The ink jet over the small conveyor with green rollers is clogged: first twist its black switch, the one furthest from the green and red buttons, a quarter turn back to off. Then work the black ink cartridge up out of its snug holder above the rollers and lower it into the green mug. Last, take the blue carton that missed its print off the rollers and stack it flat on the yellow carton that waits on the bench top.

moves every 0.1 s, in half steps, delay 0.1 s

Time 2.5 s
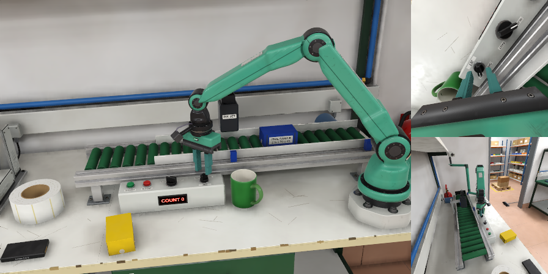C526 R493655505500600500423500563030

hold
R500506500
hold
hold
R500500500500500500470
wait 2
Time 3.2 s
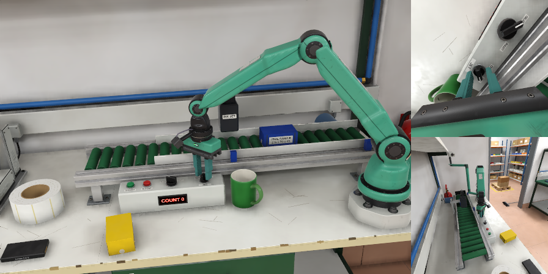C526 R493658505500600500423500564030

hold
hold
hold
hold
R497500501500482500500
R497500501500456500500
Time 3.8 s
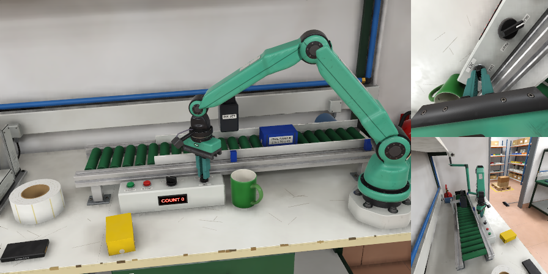C526 R493658504500600500423500563010

R497500501500424500500
R497500501499398502500
R497500501499382502500
R497500501499374502500
R497500501500370500500
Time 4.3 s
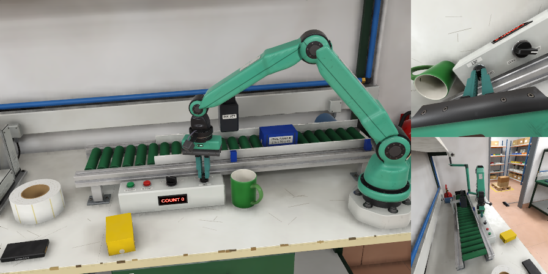C526 R494658504500600500400500510010

R497500501500370500500
R497500501500374500500
R497500501500394500500
R497500501500420500500
R497500501500452500500
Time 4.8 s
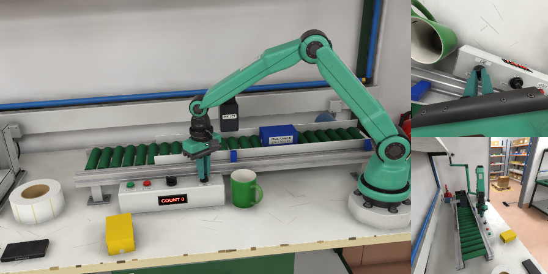C526 R494658504500600500426500433010

hold
hold
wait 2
R497500501500498500520
hold
hold
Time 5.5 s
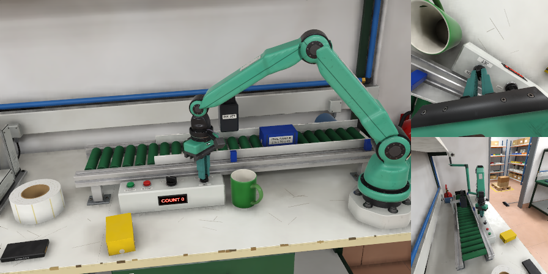C526 R494658504500600500437500423010

hold
R500494500
R500476500
R499448502500496500516
R500410506500486500500
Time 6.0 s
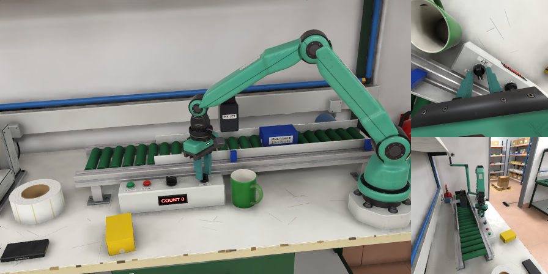C526 R493657505500600500437500422030

R500380515500474500500
R503364525500466500500
R506358535500464500500
R508358544500462500500
R512360552500462500500
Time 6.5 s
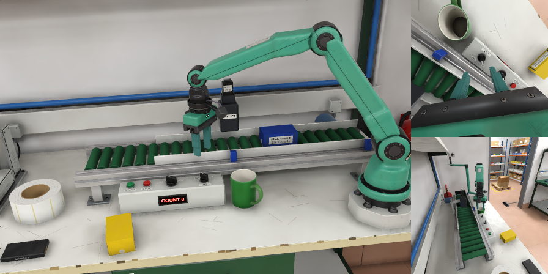C526 R494635508500600500451500413046

R515362560500462500500
R522368565500462500500
R527372571500462500500
R536380577500462500500
R545388587500462500500
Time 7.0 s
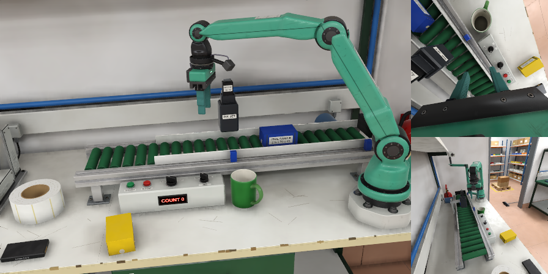C526 R497607520500600500476500403046

R555402593500462500500
R566426598500462500500
R572460595500466500500
R564506577500474500500
R549542554500484500500
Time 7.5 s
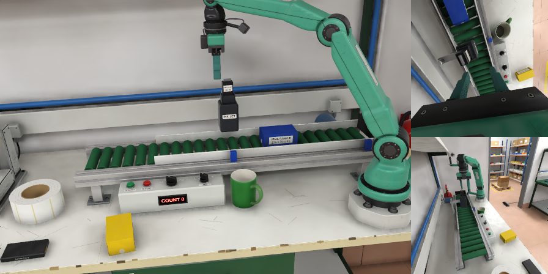C526 R508588539500600500502500400046

R529566529
R514568512
R505558504
R500542500
hold
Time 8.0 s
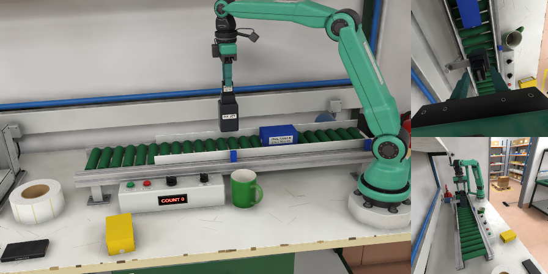C526 R515599546500600500510500400046

hold
R500502500
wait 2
R500500500500500500460
R500500500500500500460
R500500500500500500460
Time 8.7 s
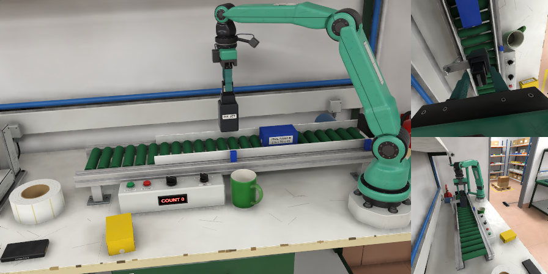C526 R515602546500600500509500400046

R500500500500500500460
R500500500500500500490
R500500500500500500490
R500498500500500500490
R500492500
R500486500
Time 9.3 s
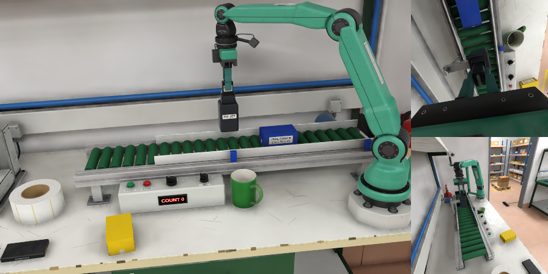C526 R515602546500600500509500400023

R500476500
R500468500
R500458500
R498454499
R500460500
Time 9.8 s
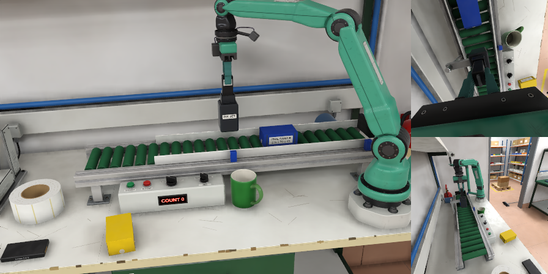C526 R515596546500600500509500400023

R500470500
R500482500
hold
hold
hold
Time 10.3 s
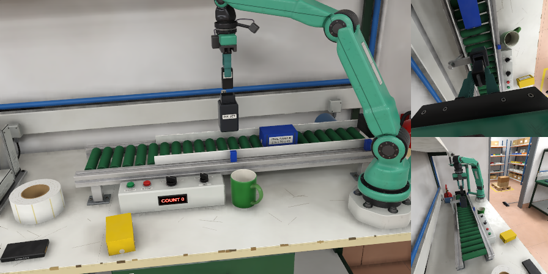C526 R515591546500600500509500400023

R502490484500506500500
R504484463500514500500
R507492428500526500500
R512514399500536500500
R516542386498544499500
R520568385498546499500
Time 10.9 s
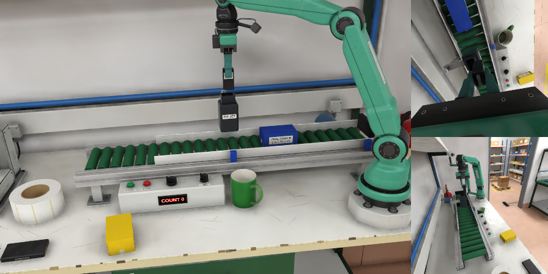C526 R515590536499600500498500400023

R521588394498548499500
R522602403500548500500
R522610412500548500500
R521618420500548500500
R519622430500548500500
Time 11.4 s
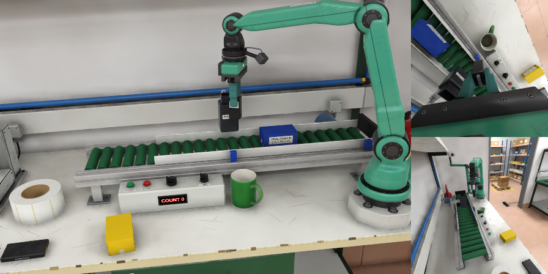C526 R519607515500600500465500406023

R518624438500546500500
R515618452500538500500
R512608464500528500500
R506582479500516500500
R504554491
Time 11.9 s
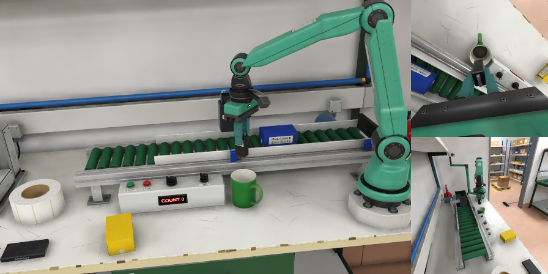C526 R523632503500600500439500421023

R501528496
R500512500
hold
hold
hold
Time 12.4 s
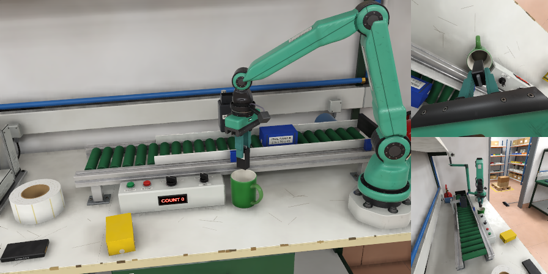C526 R523639502500600500437500423023

R500522500
R500548500
R500578500
R500594500
R500602500
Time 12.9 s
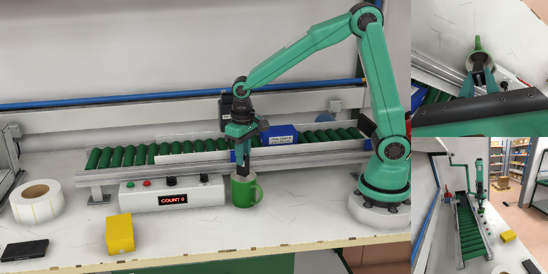C526 R523647502500600500437500423023

R500600500
R500584500
R500564500
R500546500
R500532500
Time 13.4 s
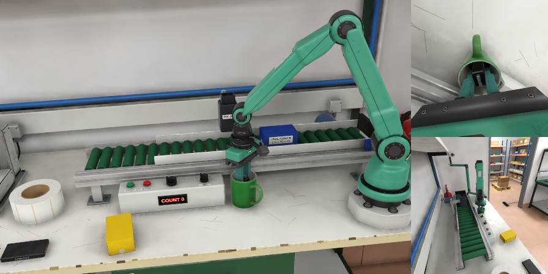C526 R523665502500600500437500423023

R500520500
hold
hold
hold
R500502500500500500510
R500502500500500500506
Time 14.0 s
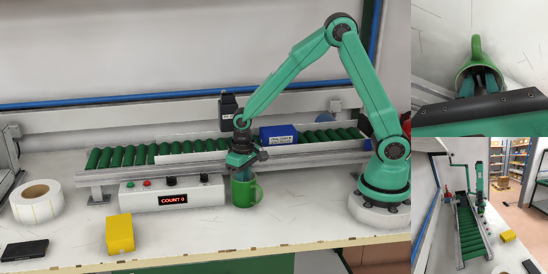C526 R523668502500600500437500423023

hold
hold
R500488500
R500468500
R500442500
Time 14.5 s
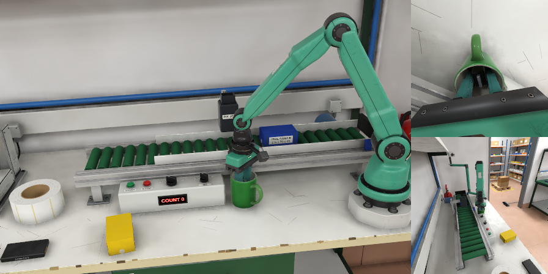C526 R523668502500600500437500423029

R500420500
R510402508500490500500
R525392525500476500500
R545394548500462500540
R563404573501454498540
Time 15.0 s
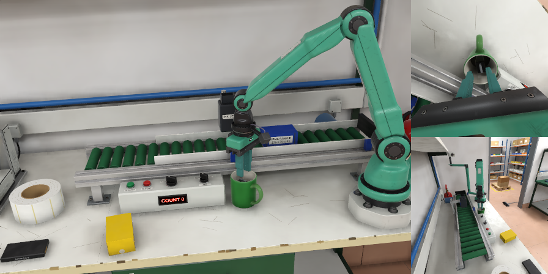C526 R524653503499600500440500420029

R576418591501450498540
R581430604501448498540
R581442610500448500534
R581450616500448500500
R579460620500448500500
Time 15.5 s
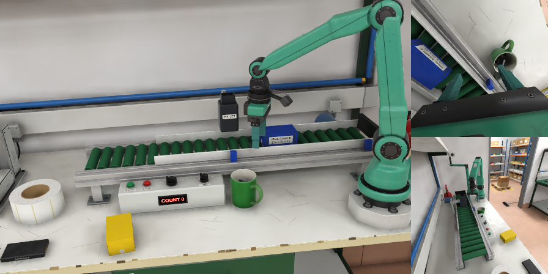C526 R539635521499600500471500404086

R579468624500448500500
R571486619500454500500
R562506604498464499500
R544524578500476500500
R525534546
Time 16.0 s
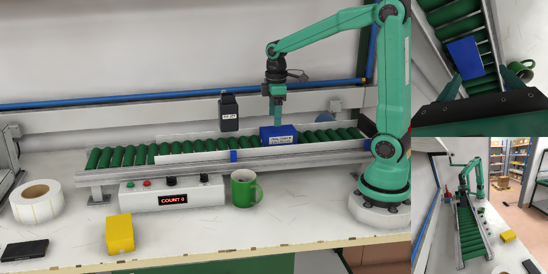C526 R554630544500600500504500400086

R511530522500494500500
hold
hold
hold
hold
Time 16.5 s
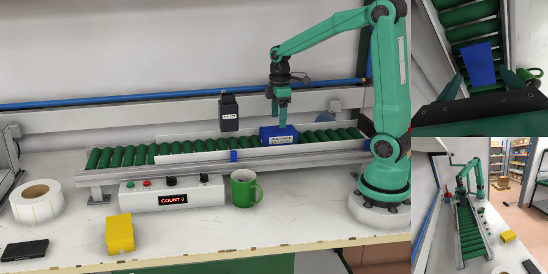C526 R557635550500600500510500401086

R498522499500500500497
R499544497
R499564497500500500497
R499568497
R501560498500500500497
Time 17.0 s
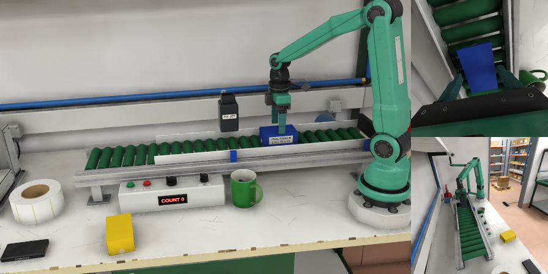C526 R557641550500600500510500401080

R501546498
R500528500500500500497
hold
R500504500500500500497
hold
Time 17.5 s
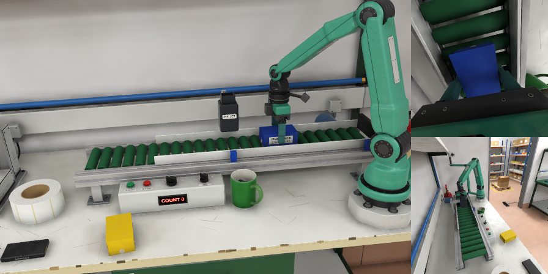C526 R557649550500600500510500401071

R500500500500500500497
hold
hold
R500500500500500500497
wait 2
R500480500
R499460497500502500500
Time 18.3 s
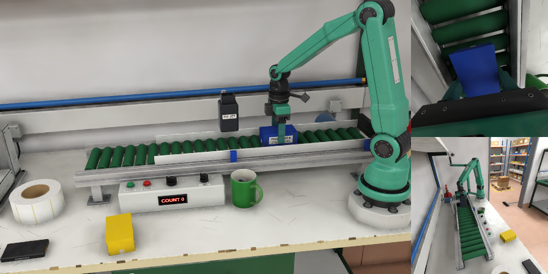C526 R557649550500600500510500401069

R491438484500508500500
R482432465500518500500
R462438433500530500500
R447450408500538500500
R430466390500542500500
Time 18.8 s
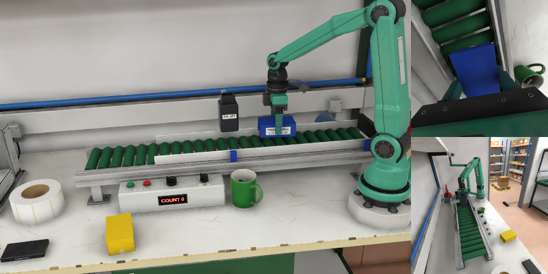C526 R553638543500600500499500400069

R421478386500544500500
R412488385500544500500
R409494388500544500500
R404500390500544500500
R400504395499544502500
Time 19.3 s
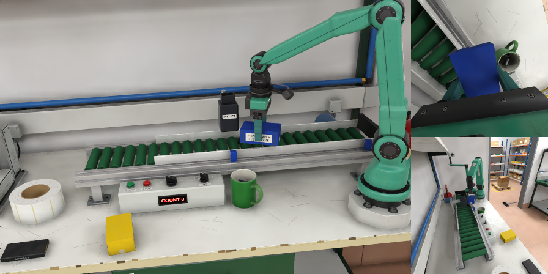C526 R537634520500600500469500405069

R393510401500544504500
R386512407501542507500
R379514415500540511500
R375514420499538514500
R372514423500538517500
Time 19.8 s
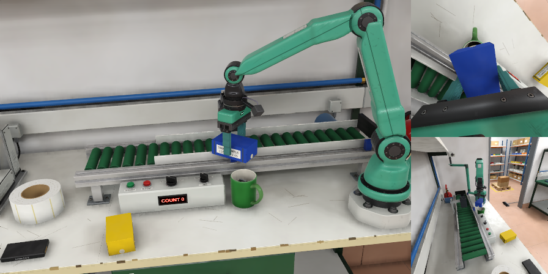C526 R514635501497600501443498418069

R368514426496536520500
R366514427496536522500
R365516429494536521500
R364516431492536520500
R363516432491534522500
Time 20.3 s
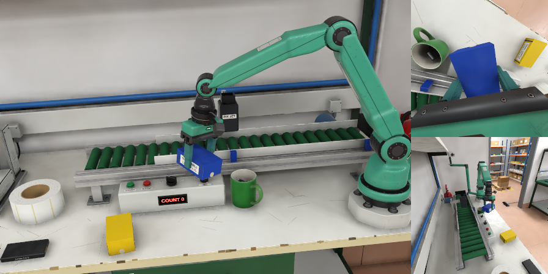C526 R488638487484599500425488435069

R363518432489534522500
R365520433488534519500
R365524433486534518500
R368526436485534516500
R379530443487534512500
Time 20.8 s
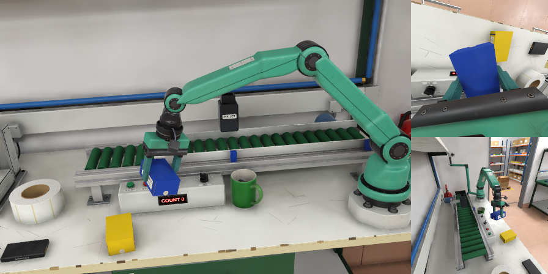C526 R461641473471596498414473457069

R391534450486532507500
R408538457490528504500
R422544464492518503500
R436548472
R452548481
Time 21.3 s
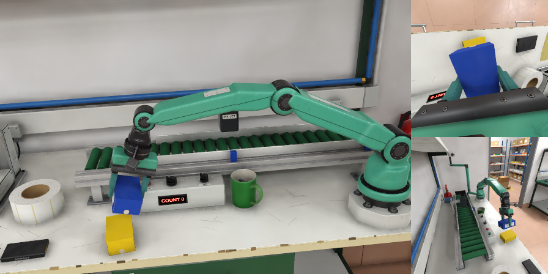C526 R441649464467594496409467476069

R472542489
R487530495499500502500
R496516499
hold
hold
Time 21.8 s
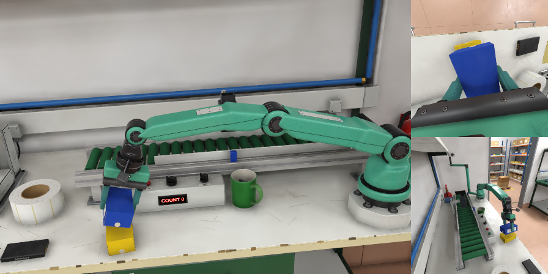C526 R436656462466594496409466477069

R500500500
hold
R500502500
R500514500
R500526500
R500534500
R500532500
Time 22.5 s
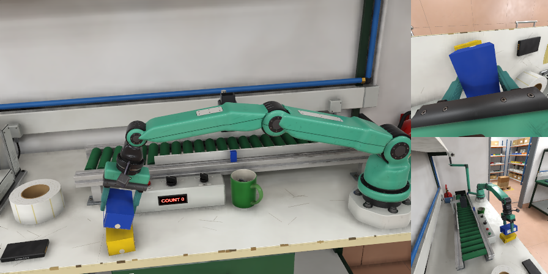C526 R436657462466594496409466477069

R500526500
R500520500
R500514500
hold
hold
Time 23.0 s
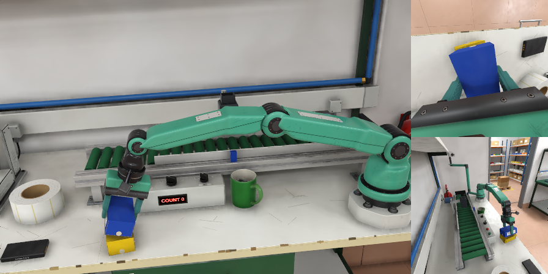C526 R436663462466594496409466477069

R500504500500500500507
hold
hold
hold
R499500502500500500507
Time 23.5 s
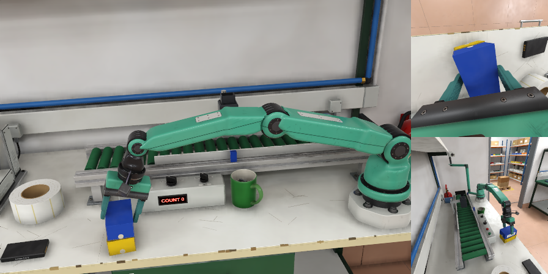C526 R436663461466594496409466477076

hold
R499500502500500500507
hold
R499500502500500500511
R500500500
